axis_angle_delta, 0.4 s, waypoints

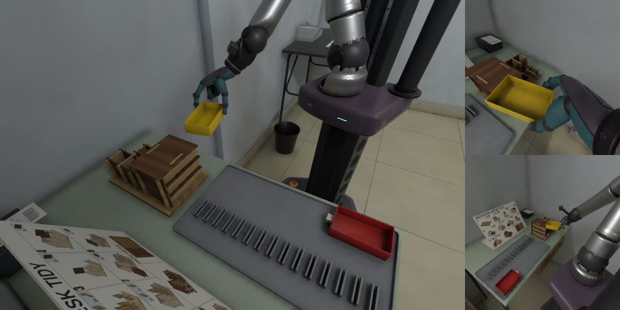R 436 -204 194, 35 24 -91, 55 -83 0, 76, tips 15 1 125, 24 92 125, 6 92 125, -10 43 56, -22 42 51. Base. Camera 767 361 558, -44 -61 -66, -79 61 -5

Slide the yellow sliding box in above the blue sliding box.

position: -0.6 -2.7 -4.8; rotation: 0.00 0.00 -1.00 13.3; gripper: 6.2; thumb: 0.1 2.8 -0.1; index: -0.1 -1.5 0.0; middle: 0.0 -1.3 -0.1; ring: 0.0 -0.1 0.0; little: 0.1 -0.1 0.1
base: 0.0 0.0 0.0
